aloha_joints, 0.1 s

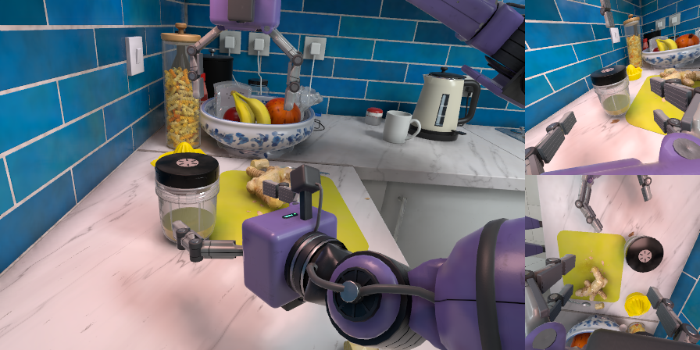R joints 139 40 -98 70 -61 86 149, 642 43 225, 0 0 -100, 100 -7 0, 128. L joints 72 87 -71 106 45 21 -148, 651 168 95, 61 -78 -17, -79 -61 -2, 128. Torso joints 434. Camera 605 585 338, 0 -92 -39, -100 -3 7
[1.259, 1.525, -1.240, 1.847, 0.792, 0.375, -2.582, 1.00, 2.430, 0.697, -1.705, 1.216, -1.062, 1.509, 2.607, 1.00, 0.434]

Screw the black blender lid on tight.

done
